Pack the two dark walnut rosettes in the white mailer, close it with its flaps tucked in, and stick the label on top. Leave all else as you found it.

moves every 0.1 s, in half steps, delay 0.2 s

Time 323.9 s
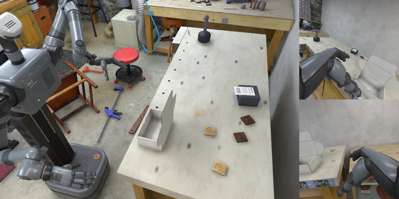C544 R416720360559566547575477438096t517487622i529606624m506607625r482607621e295728391 L444677479554557438420511441096t517513622i529394624m506393625r482393621e375613567

hold
Lm500502500
Lm500519499r501511502
Lm500544486r504542495
Li500501500m500556464r505563468
Lm500543457r504553450
Lm500520468r501526455
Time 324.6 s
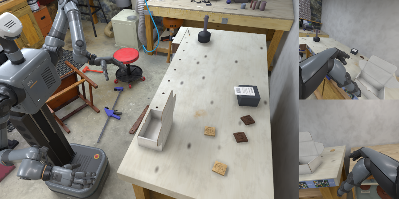C544 R416720360559566547575477438096t517487622i529606624m506607625r482607621e295728391 L444677479554557438420511441087t517513622i529394624m506425618r484420621e375613567

hold
Lm500502493r500501493
Li500501501m500500495r500499495
R501484489502496501500t500506502i499494501m500494500r501494500 L512500516501498503500t500494502i499510502r500499496
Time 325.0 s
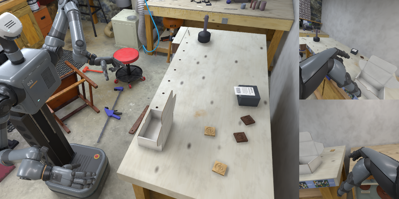C544 R416720360559566547575477438096t517487622i529606624m506607625r482607621e295728391 L444677479554557438420511441071t517513622i529395624m506456579r487461571e375613567

R501458473503488502500t500511502i499489501m500488500r501488500 L531500540500496509500t500489502
R502434464506482501500t500511501i499489501m500488500r501488500 L543500558498496512500t500488502i499507501
R499420461508480502500t500512500i499489500m500488500r501489500 L552502572499494513500t500494500i500503499
R495412460506480501500t500503500i500498500m500499500r500495500 L553504577500494516500t500497499i500503499
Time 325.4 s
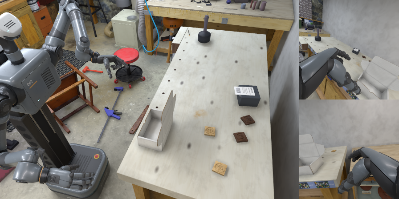C544 R416711355555565553580479444083t517497624i528596625m506597625r483596621e298725381 L450677486552560439421506439057t517503624i528405626m506456575r487460567e373622576

R491408463506482501500t500513501i499492501m500496500r500495500 L553504577500494516500t500502500i500499500
R485406469505486503500t500503500i500497500m500497500 L552504579499494513500t500492501i500507501m500500499r500500499e489598537
R481406476503490502500t500510500i500495500 L549504580499494513500t500498500i500502500m500501500r500501500e486566522
R476406485500494500500t500497499i500502499 L548504582500492512500r500501500
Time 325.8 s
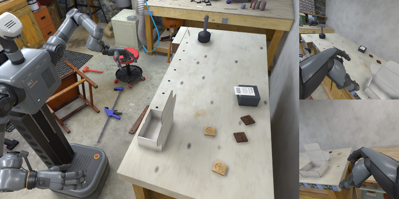C544 R413692347546563563587483454066t517507624i527588625m506591625r484590621e305716366 L462678503547565441424497435054t517501624i528406625m506456575r487460567e370645588

R473406492498500499500t500504500i500498500m500498500 L546504583500490509500r500500501
R470408500498506499500t500496500i500501500m500499500 L541508582501488507500
R468408505497512498500 L540510584503486506500t500501500i500499500m500499500
R467408509494518499500 L540510580508482507500
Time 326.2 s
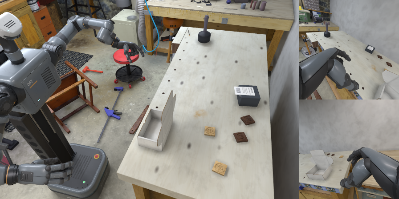C544 R408674345545563563588482455063t517508624i527587625m506589625r484589621e307710360 L471679519546569444428491431050t517499624i528409625m506457575r487460567e368653590

R465408513492522498500 L542512573511478509500
R470420513493522496500 L541512562512478511500
R475438511495520497500 L540508547509482512500
R484462507497514498500 L528502532507488508500
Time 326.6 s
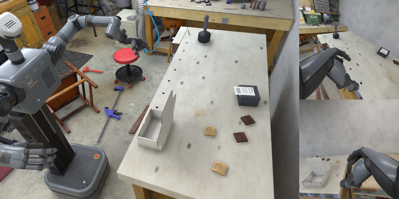C544 R401652347556566551579478443066t517505624i527588625m506588625r484589621e306702354 L481682537548576456440492420051t517500624i528408625m506456575r487460567e370647589

R495486502 L511498513
hold
hold
hold
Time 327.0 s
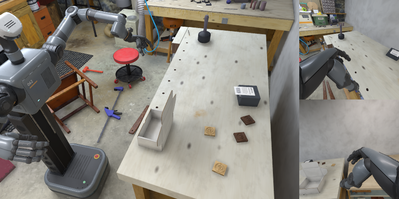C544 R399647348559566546575476438066t517505624i527588625m506588625r484589621e306699352 L485683542547579461445492417051t517500624i528408625m506456575r487460567e372636584

B500500504
B500500513
B500500527
R501498503 L498500503 B500500541
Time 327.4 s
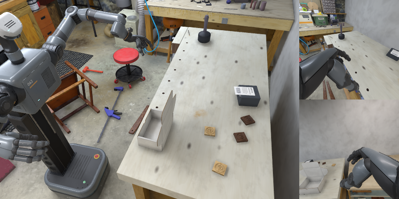C544 R400647349559566547576476439066t517505624i527588625m506588625r484589621e307699352 L484683544548579462446492416051t517500624i528408625m506456575r487460567e370636585

R502498505 L499502506 B500500552
R503498506 B500500561
B500500568
L499500502 B500500573
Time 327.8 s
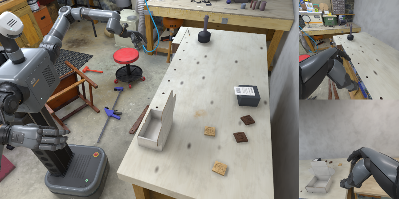C544 R415647360552566554583476449066t517505624i527588625m506588625r484589621e319699352 L474683564552579468457492410051t517500624i528408625m506456575r487460567e359637590

B500500575
B500500575
B500500573
B500500570
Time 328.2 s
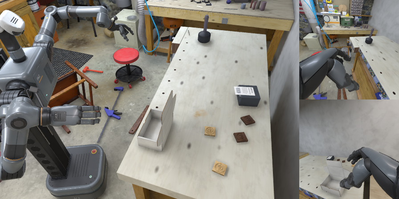C544 R437647385539566564592477468066t517505624i527588625m506588625r484589621e345699355 L450683597558579480477492403051t517500624i528408625m506456575r487460567e332638597

B500500562
L499498497 B500500552
R499500497 B500500541
L502498497 B500500530
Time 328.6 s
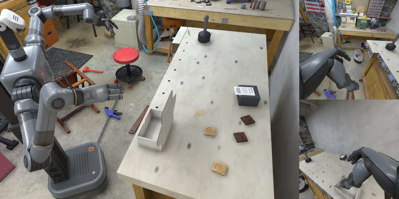C544 R453647414524566571597476489066t517505624i527588625m506588625r484589621e373699366 L419683623561579493499492400051t517500624i528408625m506456575r487460567e301638597

B500500517
R500502496 L504500497 B502500505
B510500499
B523500499
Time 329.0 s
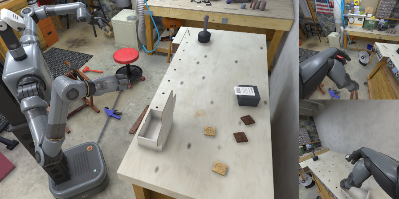C544 R457647422519566573597476495066t517505624i527588625m506588625r484589621e380699369 L410683629562579497506492400051t517500624i528408625m506456575r487460567e293637596

R508502502 B536500500
B547500500
B555500500
B560500501
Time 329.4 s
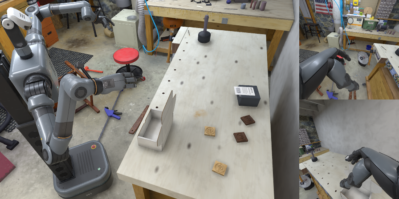C544 R469646426520566573597476495066t517505624i527588625m506588625r484589621e393699375 L423682634562579497505492400051t517500624i528408625m506456575r487460567e307636601

B561500501
B561500501
B556500501
B549500501
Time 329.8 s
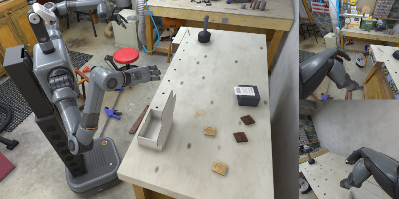C544 R492647436519566573597477495066t517505624i527588625m506588625r484589621e412699382 L445683643561579497505492400051t517500624i528408625m506456575r487460567e326636608

B539500500
B528500500
B515500500
hold
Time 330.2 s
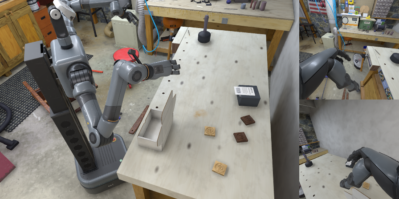C544 R513647444519566573597477496066t517505624i527588625m506588625r484589621e434699392 L466683651561579497506492401051t517500624i528408625m506456575r487460567e349636617

B500500500
B501500500
B503500500
B504500500
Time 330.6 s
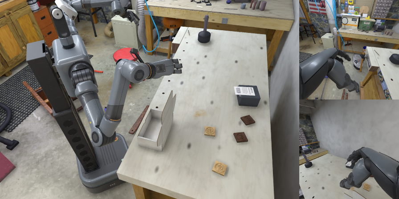C544 R512646444520566573597476495066t517505624i527588625m506588625r484589621e436699392 L465682651562579497506492400051t517500624i528408625m506456575r487460567e350636618

B505500500
B506500500
B506500500
B506500500
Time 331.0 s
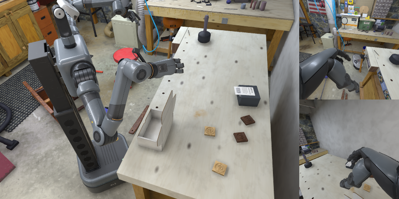C544 R515647445519566573597477495066t517505624i527588625m506588625r484589621e438699393 L468683652561579497506492400051t517500624i528408625m506456575r487460567e352636619

B507500500
B509500500
B509500500
B509500500
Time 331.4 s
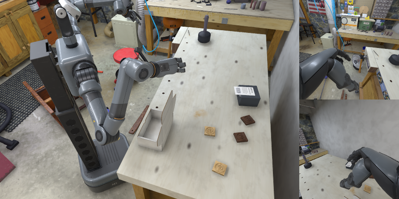C544 R518647446519566573597476495066t517505624i527588625m506588625r484589621e441699394 L471683653561579497506492400051t517500624i528408625m506456575r487460567e355636620

B510500500
B510500500
B510500500
B510500500
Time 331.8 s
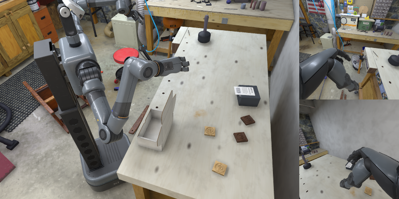C544 R522647448519566573597476495066t517505624i527588625m506588625r484589621e445699396 L475683655561579497506492400051t517500624i528408625m506456575r487460567e359636621

B511500500
B511500500
B511500500
B510500500
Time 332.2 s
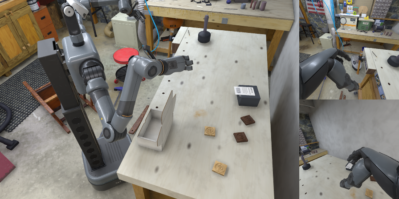C544 R526647450519566573597476495066t517505624i527588625m506588625r484589621e449699398 L479683657561579497506492400051t517500624i528408625m506456575r487460567e363636623

B510500500
B510500500
B510500501
B509500501
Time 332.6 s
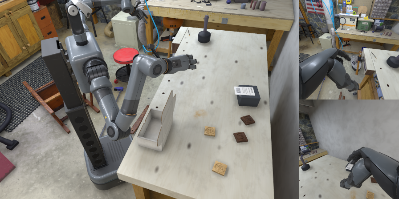C544 R530647451519566573597476495066t517505624i527588625m506588625r484589621e452699399 L483683658561579497506492400051t517500624i528408625m506456575r487460567e366636624

B508500500
B508500500
B508500500
B507500500
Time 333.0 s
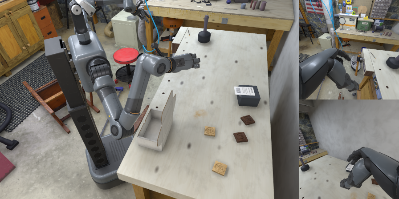C544 R534647453519566573597476496066t517505624i527588625m506588625r484589621e457699401 L487683660561579497506492400051t517500624i528408625m506456575r487460567e371636626

B506500500
B505500500
B504500500
B503500500
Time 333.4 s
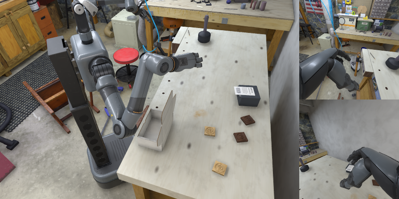C544 R537647454519566573597477496066t517505624i527588625m506588625r484589621e459699402 L489683661561579497506492400051t517500624i528408625m506456575r487460567e373636627

B503500500
hold
hold
hold
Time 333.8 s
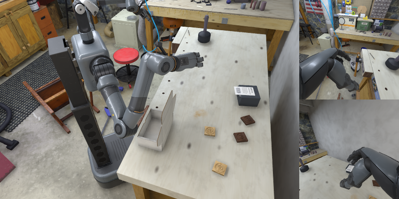C544 R537647455519566573597476496066t517505624i527588625m506588625r484589621e460699402 L490683662561579497506492400051t517500624i528408625m506456575r487460567e374636628

hold
hold
hold
hold
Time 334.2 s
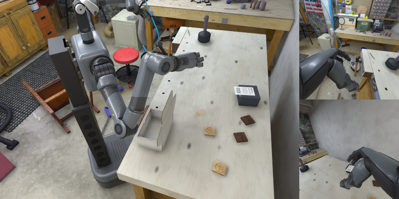C544 R537647455519566573597476496066t517505624i527588625m506588625r484589621e460699402 L490683662561579497506492400051t517500624i528408625m506456575r487460567e374636628

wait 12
B500500497
B499500489
B498500475
R499500497 L501498498 B498500459
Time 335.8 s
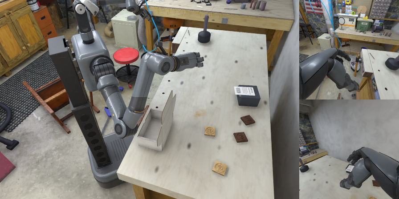C544 R537647454520566573597476495066t517505624i527588625m506588625r484589621e459699402 L491683661561579497505492400051t517500624i528408625m506456575r487460567e375636628

R498500495 L503498495 B497500447
B496500438
R500500496 B496500432
B496500428
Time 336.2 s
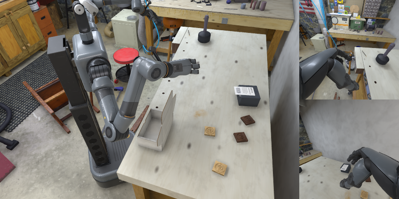C544 R528647436529566569596477483066t517505624i527588625m506588625r484589621e442699393 L510683647560579489493492401051t517500624i528408625m506456575r487460567e393635629

L500498500 B496500426
R497500501 B495500427
L501500498 B496500431
B496500438
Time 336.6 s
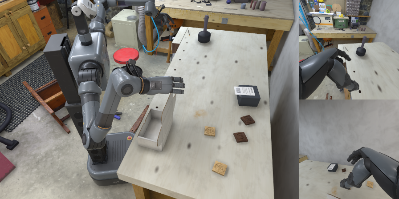C544 R508646408543566562590476462066t517505624i527588625m506588625r484589621e415699386 L536683619557579476471492405051t517500624i528408625m506456575r487460567e419634626

L499500502 B497500447
B497500458
R503500504 L500500504 B498500471
B499500485
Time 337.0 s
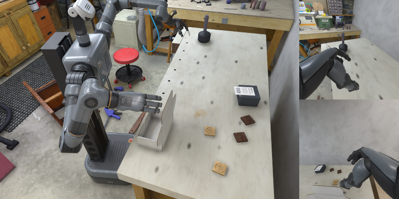C544 R489647391553566554582476448066t517505624i527588625m506588625r484589621e397700384 L552683594552579467456492411051t517500624i528408625m506456575r487460567e434634621

R503498504 L498500503 B500500494
B500500490
B501500477
R499500497 L501500498 B502500462
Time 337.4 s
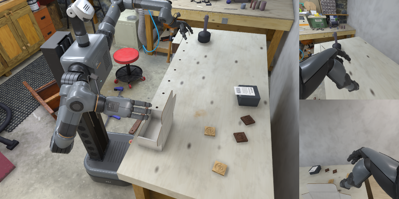C544 R482647386556566551579476443066t517505624i527588625m506588625r484589621e389699384 L556683585550579464451492413051t517500624i528408625m506456575r487460567e440635620

B502500450
R498502492 B502500441
L500498496 B503500435
B503500430
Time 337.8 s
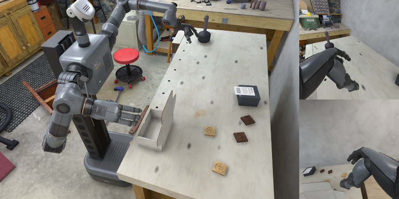C544 R471646377561566545573476436066t517505624i527588625m506588625r484589621e378699385 L564683568546579459442492419051t517500624i528408625m506456575r487460567e452635614

R499500502 L500500500 B503500425
B503500423
B503500423
B503500426
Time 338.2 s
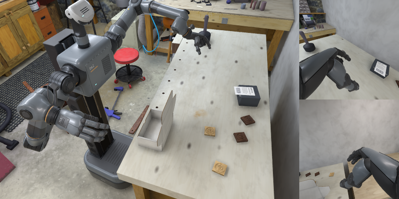C544 R440647362569566529556476420066t517505624i527588625m506588625r484589621e348699392 L576683525535579450425492435051t517500624i528408625m506456575r487460567e481634593

B503500431
B503500438
B502500448
L501500503 B502500457
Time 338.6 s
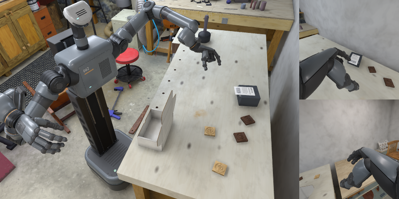C544 R408647354574566513537477410066t517505624i527588625m506588625r484589621e327700404 L577683483523579443412492453051t517500624i528408625m506456575r487460567e499634572

R502500501 L500500504 B501500469
R503500502 B501500481
L501500503
R503498502 L503500504
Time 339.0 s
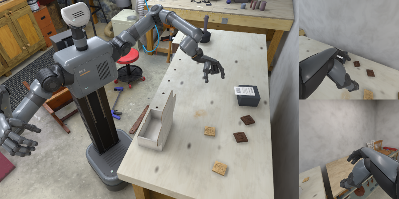C544 R392647353575566505526477406066t517505624i527588625m506588625r484589621e319700410 L574683463517579441407492463051t517500624i528408625m506456575r487460567e505635562

hold
hold
hold
hold
